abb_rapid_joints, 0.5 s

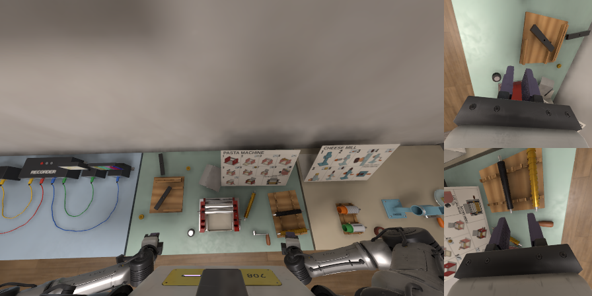R joints 20 57 -120 122 -21 -88 20, 68 -328 1063, 36 -31 -88, -93 -12 -34, 35. L joints -24 62 -65 131 -24 -77 -5, 77 305 1105, 32 21 -92, 95 -5 32, 18. Torso joints 752. Base. Head 0 69. Camera 216 0 1875, 36 0 -93, 0 -100 0
T_ROB_R: MoveAbsJ [19.6,57.0,-120.5,121.7,-20.9,-87.8,19.5], vmax, fine, tool0;
T_ROB_R: g_MoveTo 35.1;
T_ROB_L: MoveAbsJ [-24.3,61.8,-65.0,131.4,-23.6,-76.9,-4.7], vmax, fine, tool0;
T_ROB_L: g_MoveTo 18.3;
Set_torso [752.1];
Set_base [0.0,0.0,0.0];
Set_head [0.1,68.7];

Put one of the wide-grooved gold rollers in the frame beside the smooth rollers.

T_ROB_R: MoveAbsJ [19.4,62.6,-121.5,110.2,-16.9,-74.2,20.7], vmax, fine, tool0;
Set_head [0.3,68.7];
